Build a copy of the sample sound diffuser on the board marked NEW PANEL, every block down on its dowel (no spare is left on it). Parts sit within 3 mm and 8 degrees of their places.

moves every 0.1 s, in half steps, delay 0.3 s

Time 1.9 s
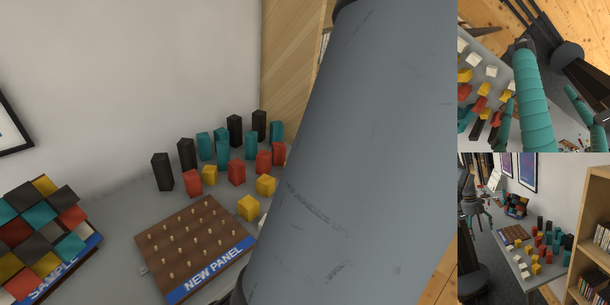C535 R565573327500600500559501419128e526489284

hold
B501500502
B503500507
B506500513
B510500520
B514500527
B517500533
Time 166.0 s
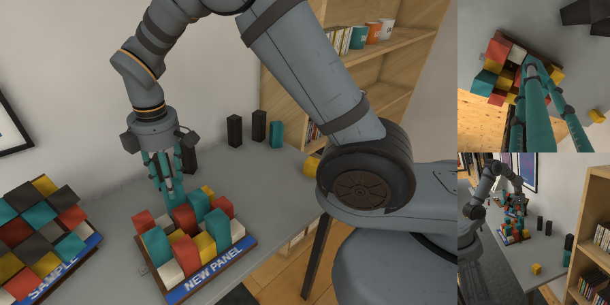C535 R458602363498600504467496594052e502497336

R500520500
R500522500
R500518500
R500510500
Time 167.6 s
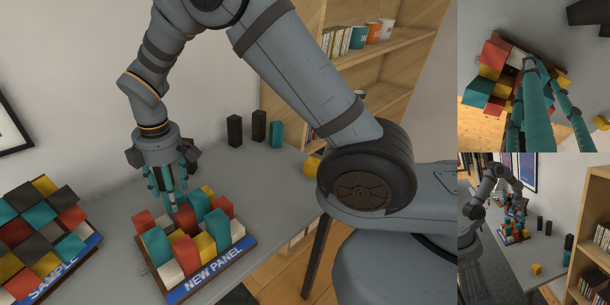C535 R457610362498600504467496594072e499499337

R500478502
R498462506
R495450512
R490448525500502500500
R484454537500504502500
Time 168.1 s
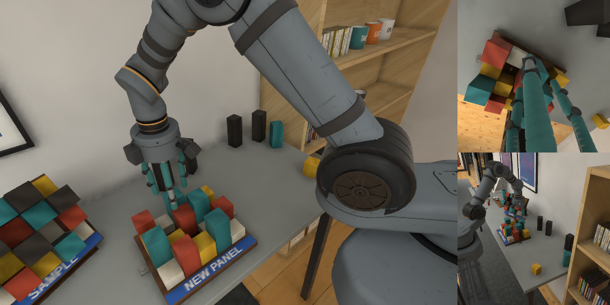C535 R457605363498600504467496594072e501498336

R478464556500504502500
R471474574500504504500
R464490589500506504500
R460500595500508504500
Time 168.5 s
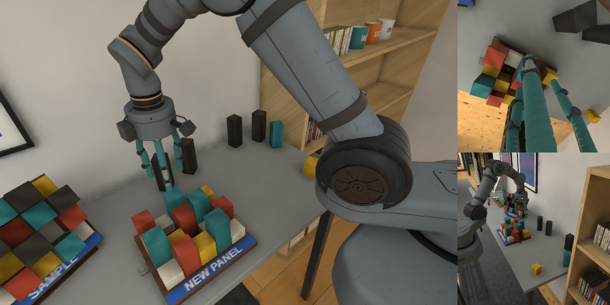C535 R454595371496600504469495595072e503497340

R460504595500506506500
R464506587502506506500
R473510570502506506500
R479514552
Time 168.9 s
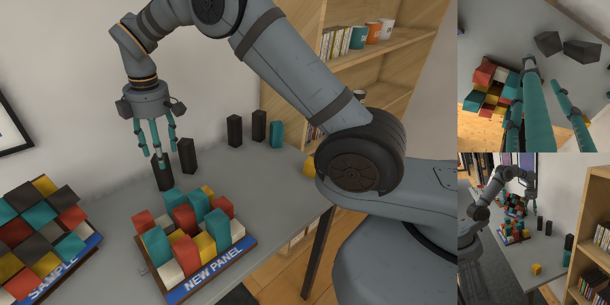C535 R446593390494600504473494596072e498508354

R486516531
R491516515
R496510504
hold
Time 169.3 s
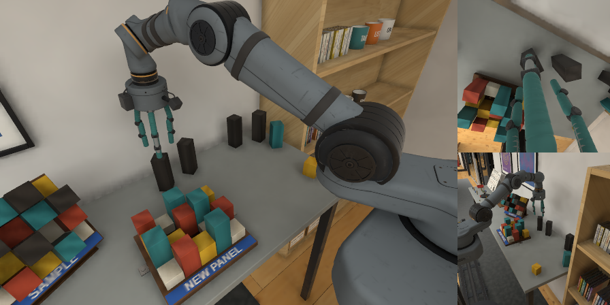C535 R442596402493600505476493597072e495518363

hold
R498516500500502502500
R496532498
R498536498500502500500
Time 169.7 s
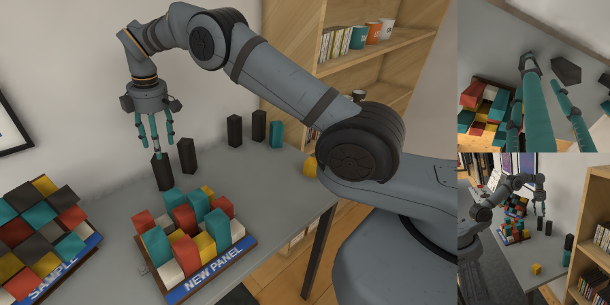C535 R442597403492600505476493597072e495519364

R498532500
R500526500
R500520500
R500512500
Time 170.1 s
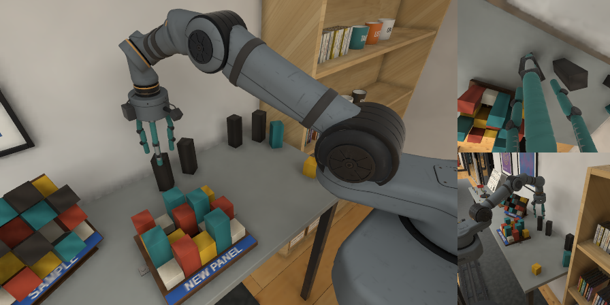C535 R441604402492600505477493597072e494521364

hold
hold
R500498500500500500460
hold
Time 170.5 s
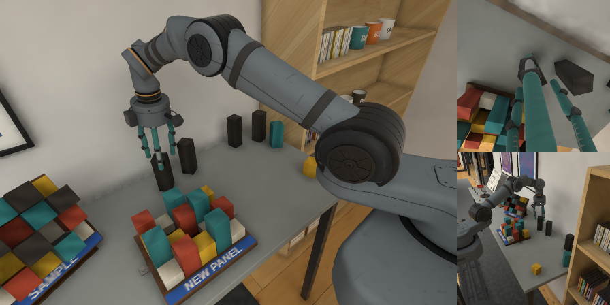C535 R441607402492599505477493597072e493522364

R500500500
hold
hold
hold
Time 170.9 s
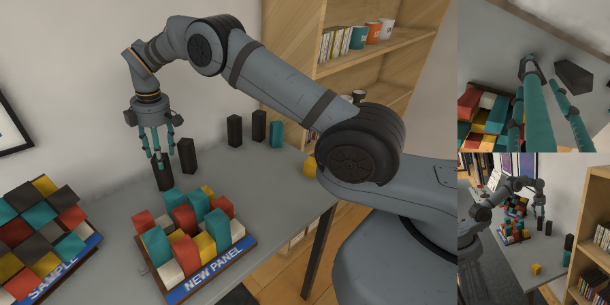C535 R441607402492599505477493597058e493522364

hold
hold
hold
hold
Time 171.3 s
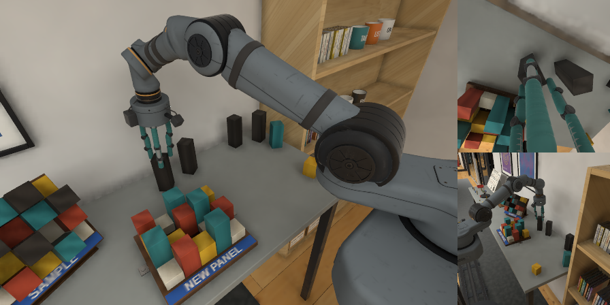C535 R441607402492599505477493597052e493522364

R500490500
R500478500
R500456500500502500500
R504436496500504500500
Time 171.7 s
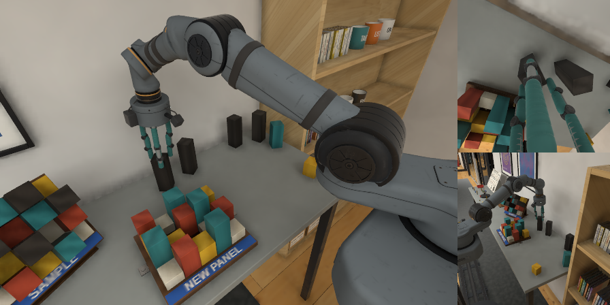C535 R441606402492600505477493597052e493521364

R511420483500508500500
R516414469500512500500
R525416454500518500500e521440454
R534428442498526498500
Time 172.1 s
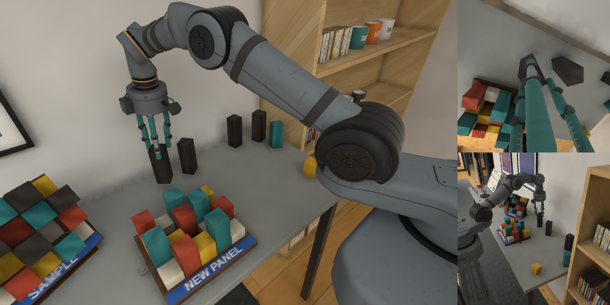C535 R442594401491599506481493598052e496516362

R541440427498532498500
R545452421500534498500
R548464417500536496500
R548476415498538496500
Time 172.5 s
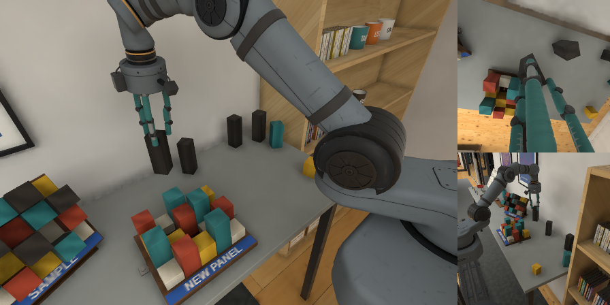C535 R449578389492599507499493600052e502501350

R548484415498538498500
R548486417500538498500
R548486415500538498500
R546486415500536498500
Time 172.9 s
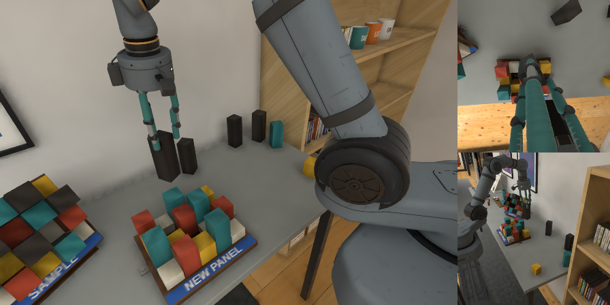C535 R458572371494599508526493596052e512490334

R543492423500534498500
R540502433498530498500
R531512448498524498500
R521520462500518498500
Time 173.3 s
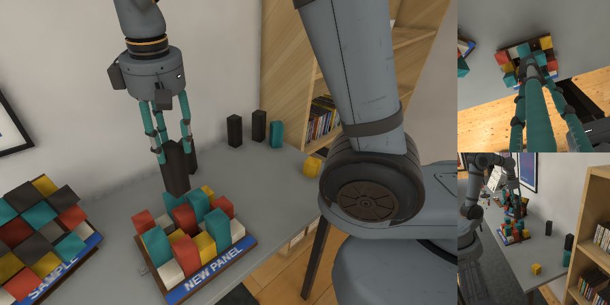C535 R468569353497599510551493586052e521484319

R513524479500510498500
R503520492
R502512498
hold
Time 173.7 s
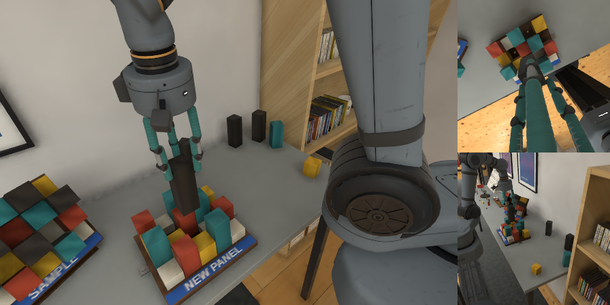C535 R473573344499599510562493578052e524483313

hold
hold
R498502498500498500500
R496504496500494500500
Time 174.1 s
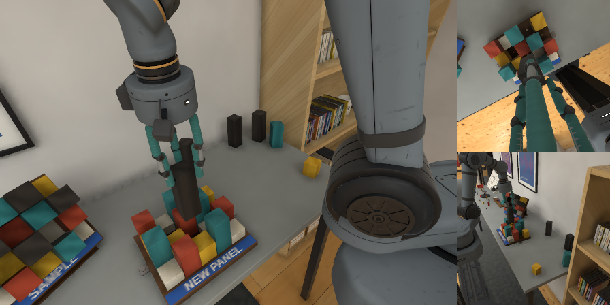C535 R473575344499600510562493578052e524483313

R498506496
R500508498
R500514500
R500520500e492504495
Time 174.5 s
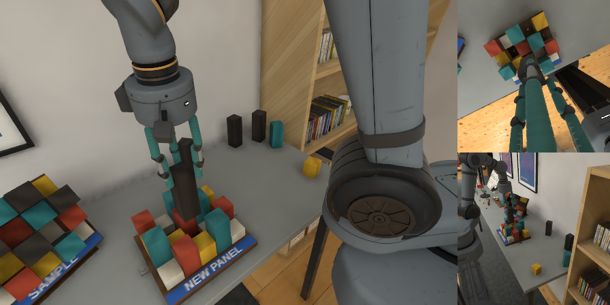C535 R473576344499599510560493580052e524483313

R504526500
R506528500
R504528500
R500524500
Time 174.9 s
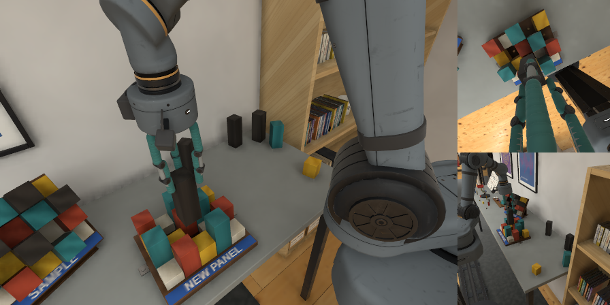C535 R473580343499600510560493580052e522483312

R500526502
R498530502
R500528500
R500520500
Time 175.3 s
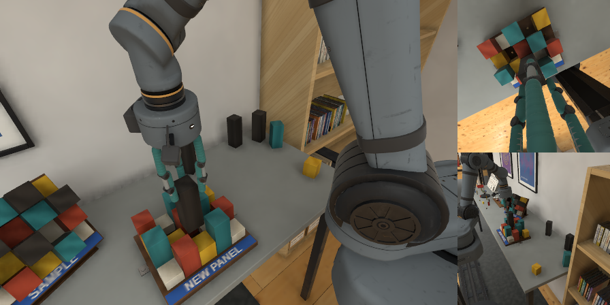C535 R473586344499599510560493580052e520484313

hold
hold
hold
R500500500
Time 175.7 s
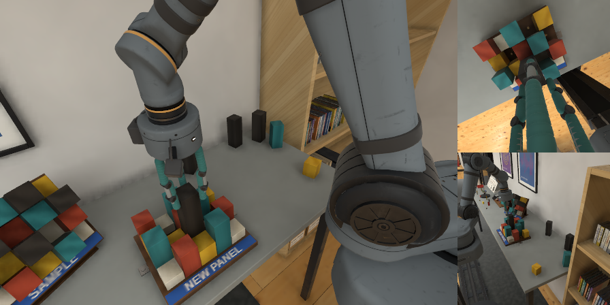C535 R473591344499599510560493580052e518485314

R500502500
R498516502
R498530502
R498530500
R500520500
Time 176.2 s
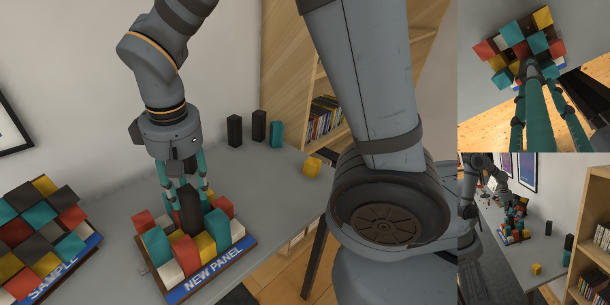C535 R473591344499599510560493580052e517486314

hold
R500502500
hold
hold
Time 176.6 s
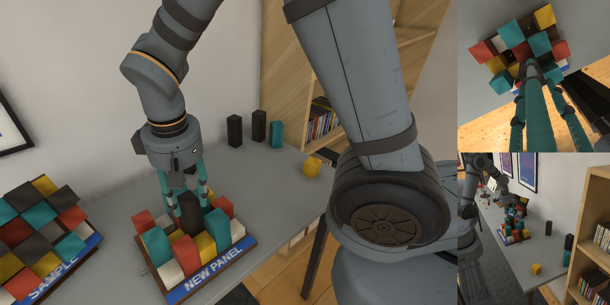C535 R473597344499599510560493579052e515487316

R500508500
R500520500
R500522500
R500520498
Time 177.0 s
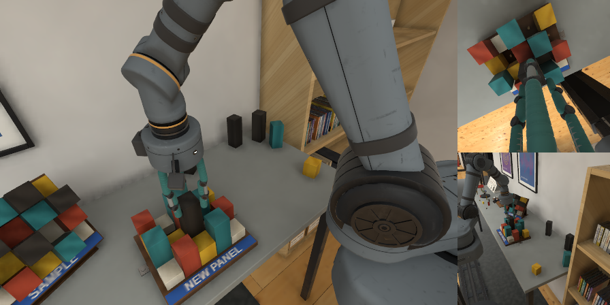C535 R473597344499599510560493580052e514487316

R500520498
R500518500
R500510500
hold
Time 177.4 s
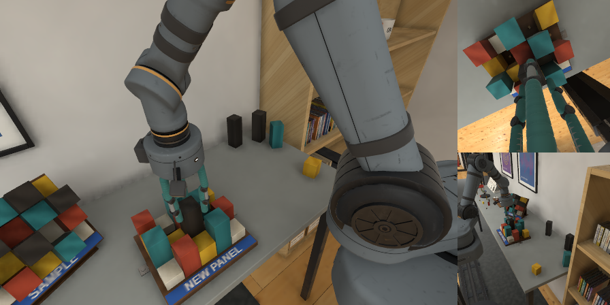C535 R473602344499599510560493579052e511489317

hold
R500506500502498500520
hold
R500502500500500500500
